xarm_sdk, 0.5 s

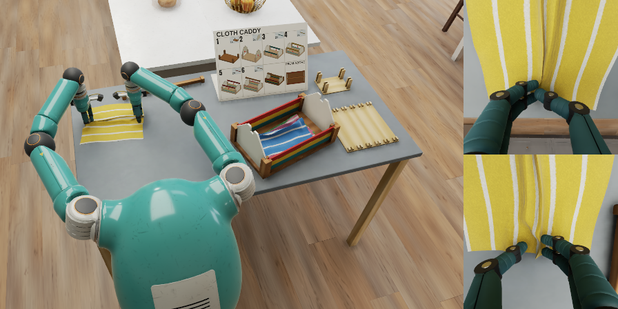R 654 17 881, 4 0 -100, 100 -5 4, 22, tips 0 -31 147, 12 8 147, -12 8 147. L 664 218 880, 2 -1 -100, -100 6 -2, 0, tips 0 -1 139, 12 -11 148, -12 -11 148. Base. Camera -595 50 2090, 60 -22 -77, -29 -95 5
right.set_servo_cartesian([653.7, 16.8, 880.7, 177.7, -0.2, 86.9])
right.set_gripper_position(146)
right.move_thumb(0.0, -30.5, 147.5)
right.move_index(11.5, 8.1, 147.1)
right.move_middle(-11.5, 8.3, 146.9)
left.set_servo_cartesian([664.5, 217.9, 880.0, -178.6, -0.5, -93.7])
left.set_gripper_position(0)
left.move_thumb(0.0, -1.0, 139.5)
left.move_index(11.5, -11.0, 147.6)
left.move_middle(-11.5, -11.2, 147.6)
base.move(0.0, 0.0, 0.0)

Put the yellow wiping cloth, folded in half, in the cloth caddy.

right.set_servo_cartesian([653.6, 16.9, 880.1, 177.7, -0.2, 86.9])
right.set_gripper_position(274)
right.move_thumb(0.0, -50.1, 145.5)
right.move_index(11.5, 7.7, 147.0)
right.move_middle(-11.5, 8.4, 147.1)
left.set_servo_cartesian([664.6, 217.8, 879.0, -178.6, -0.5, -93.7])
left.move_thumb(0.0, -4.2, 137.7)
left.move_index(11.5, -7.8, 146.4)
left.move_middle(-11.5, -8.0, 146.6)
base.move(0.1, 0.0, 0.0)
